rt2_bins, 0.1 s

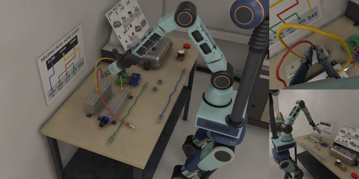R 666 33 163, 69 -15 -71, -28 -96 -6, 14. Base. Camera -36 1266 1204, 30 -72 -63, -92 -39 0

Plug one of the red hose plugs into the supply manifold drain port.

0 128 128 128 128 128 128 255 128 128 128
